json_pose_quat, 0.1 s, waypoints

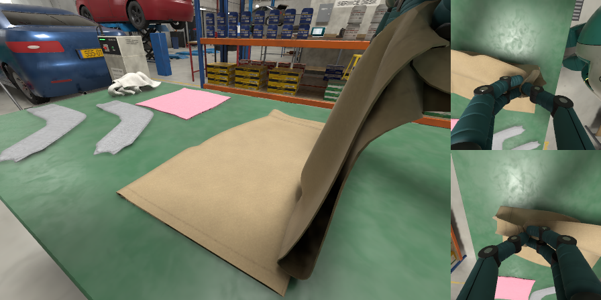R 576 -292 998, 2 6 -100, -94 35 0, 0, tips 0 -3 143, 12 9 145, -12 6 146. L 307 -115 1061, 0 0 -100, -87 49 0, 0, tips 0 2 142, 12 -12 146, -12 -14 145. Base. Head 0 34. Camera 196 0 1050, 83 0 -56, 0 -100 0
{"right": {"position": [0.576, -0.292, 0.998], "rotation": [0.028, -0.569, 0.821, 0.019], "gripper": 0.000, "thumb": [0.000, -0.003, 0.143], "index": [0.012, 0.009, 0.145], "middle": [-0.012, 0.006, 0.146]}, "left": {"position": [0.307, -0.115, 1.061], "rotation": [0.002, 0.505, -0.863, 0.000], "gripper": 0.000, "thumb": [0.000, 0.002, 0.142], "index": [0.012, -0.012, 0.146], "middle": [-0.012, -0.014, 0.145]}, "base": [0.000, 0.000, 0.000], "head": [0.000, 0.600]}

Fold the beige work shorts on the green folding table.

{"right": {"position": [0.577, -0.292, 0.998], "thumb": [0.000, 0.013, 0.133], "index": [0.012, -0.004, 0.139], "middle": [-0.012, -0.011, 0.138]}, "left": {"position": [0.306, -0.114, 1.060], "rotation": [0.000, 0.507, -0.862, -0.001], "thumb": [0.000, -0.012, 0.133], "index": [0.012, 0.005, 0.139], "middle": [-0.012, -0.001, 0.140]}, "head": [0.002, 0.600]}
